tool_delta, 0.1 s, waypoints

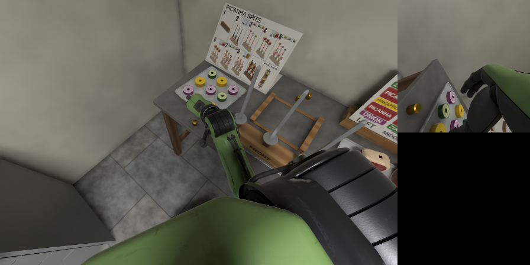R 7 554 420, 19 83 53, -76 -22 61, 67, tips 15 6 124, 24 87 125, 7 88 125, -10 40 66. Base. Camera 712, 0 87 49, 100 0 0

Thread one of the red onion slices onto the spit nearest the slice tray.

R499498498499499499501t500499500i500500500m500500500r500500500 B510500516
